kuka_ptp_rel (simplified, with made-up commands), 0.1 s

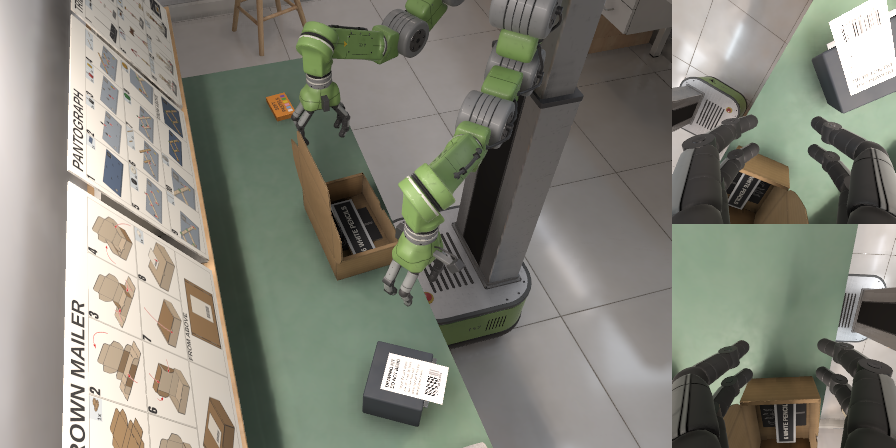R joints -28 -10 59 68 112 158 -44, 443 1 923, 0 1 -100, -100 -6 0, 76, tips 19 -46 146, 18 46 147, -18 46 147, -18 -46 147. L joints 46 -12 84 37 126 141 -68, 389 511 954, 0 0 -100, 85 53 0, 59, tips 18 37 146, 18 -37 146, -18 -37 147, -18 37 147. Torso joints 733. Base. Camera 697 1133 1919, -16 -63 -76, -97 26 -1

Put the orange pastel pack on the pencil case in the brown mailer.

R: PTP_REL {A1 3.16, A2 -1.07, A3 0.90, A4 0.00, A5 0.61, A6 -0.73, A7 -3.02}
R: GRIP(75.8)
L: GRIP(59.2)
